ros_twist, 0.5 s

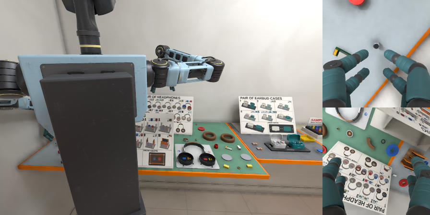R 332 -360 380, 0 0 -100, 0 100 0, 112, tips 19 -66 131, 19 66 131, -19 66 131, -19 -66 131. L 558 325 59, 0 0 -100, -9 100 0, 25, tips 19 20 131, 19 -20 131, -19 -20 131, -19 20 131. Base. Camera -500 -29 590, 88 -34 -35, -36 -93 0

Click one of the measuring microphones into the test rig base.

right_twist: {linear: {x: 0.000, y: 0.000, z: 0.000}, angular: {x: 0.00, y: 0.00, z: 0.00}}
right_gripper: {position: 0.112}
right_thumb: {thumb_x: 0.000, thumb_y: 0.000, thumb_z: 0.000}
right_index: {index_x: 0.000, index_y: 0.000, index_z: 0.000}
right_middle: {middle_x: 0.000, middle_y: 0.000, middle_z: 0.000}
right_ring: {ring_x: 0.000, ring_y: 0.000, ring_z: 0.000}
left_twist: {linear: {x: -0.005, y: -0.002, z: -0.048}, angular: {x: 0.00, y: 0.00, z: 0.00}}
left_gripper: {position: 0.025}
left_thumb: {thumb_x: 0.000, thumb_y: 0.000, thumb_z: 0.000}
left_index: {index_x: 0.000, index_y: 0.000, index_z: 0.000}
left_middle: {middle_x: 0.000, middle_y: 0.000, middle_z: 0.000}
left_ring: {ring_x: 0.000, ring_y: 0.000, ring_z: 0.000}
cmd_vel: {linear: {x: 0.000, y: 0.000}, angular: {z: 0.000}}
